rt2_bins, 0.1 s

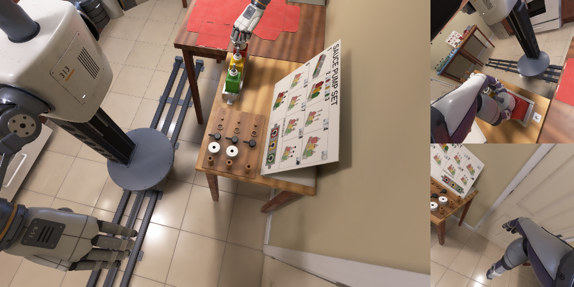R 431 -396 1193, 0 0 -100, 100 0 0, 96, tips 15 -12 123, 21 106 124, 4 106 125, -13 107 122, -28 104 102. L 570 376 983, 0 -1 -100, 57 82 -1, 35, tips 15 -21 124, 24 -72 125, 6 -72 125, -10 -41 57, -22 -41 51. Base. Camera 656 -356 1626, -12 38 -92, 97 23 -3

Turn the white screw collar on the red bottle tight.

0 128 128 128 128 128 128 0 128 128 128 128 128 128 128 128 128 128 128 128 128 128 128 128 127 127 129 128 107 201 128 128 128 128 128 128 128 128 128 128 127 127 128 128 128 128 128 128
